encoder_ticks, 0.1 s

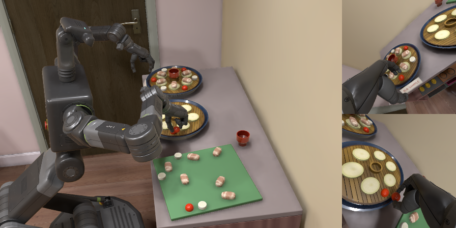R joints 128 57 -112 135 -110 66 -112, 422 -167 82, 0 -1 -100, 97 25 -1, 13, tips 15 26 125, 15 66 126, 7 43 73, -10 41 65, -22 39 59. L joints 123 84 -95 132 84 -72 36, 401 295 118, 0 0 -100, -97 26 0, 62, tips 15 -8 124, 24 -85 126, 6 -86 126, -10 -40 66, -22 -39 60. Torso joints 200. Base. Camera 54 -1394 1063, 22 78 -58, 95 -31 -5
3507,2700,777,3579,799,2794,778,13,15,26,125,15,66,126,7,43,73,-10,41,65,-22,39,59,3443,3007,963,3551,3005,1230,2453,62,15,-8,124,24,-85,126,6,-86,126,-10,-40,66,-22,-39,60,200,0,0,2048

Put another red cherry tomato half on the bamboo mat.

3497,2592,796,3564,803,2767,819,0,15,29,124,15,62,126,7,43,73,-10,41,65,-21,39,58,3444,3008,965,3551,3008,1228,2452,62,15,-7,124,24,-85,126,6,-86,126,-10,-40,66,-21,-39,60,199,0,0,2048
